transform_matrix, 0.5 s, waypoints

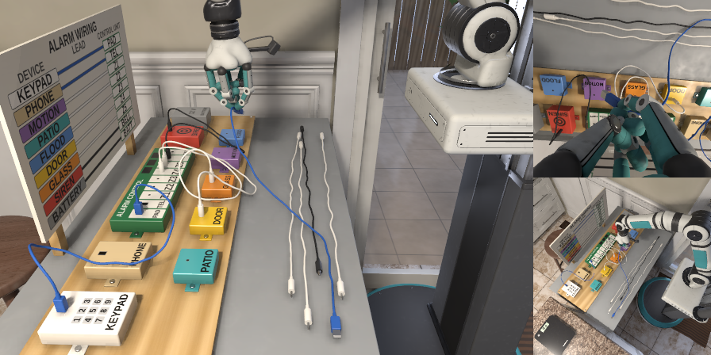R 574 25 1046, -7 0 -100, 75 66 -5, 15, tips 0 32 88, 6 -4 143, -4 -9 126, -5 3 142, 18 4 104. Base. Camera 459 944 1377, 4 -87 -49, -100 -4 -1
matrix: -0.654 0.753 -0.074 0.574 0.754 0.656 0.004 0.025 0.052 -0.053 -0.997 1.046; gripper: 0.015; thumb: 0.000 0.032 0.088; index: 0.006 -0.004 0.143; middle: -0.004 -0.009 0.126; ring: -0.005 0.003 0.142; little: 0.018 0.004 0.104
base: 0.000 0.000 0.000

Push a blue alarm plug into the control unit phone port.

matrix: -0.739 0.673 -0.015 0.684 0.542 0.608 0.580 0.116 0.399 0.420 -0.815 1.043; gripper: 0.021; thumb: 0.000 0.028 0.100; index: -0.007 0.003 0.133; middle: -0.012 -0.016 0.112; ring: 0.005 -0.005 0.133; little: 0.020 0.007 0.094
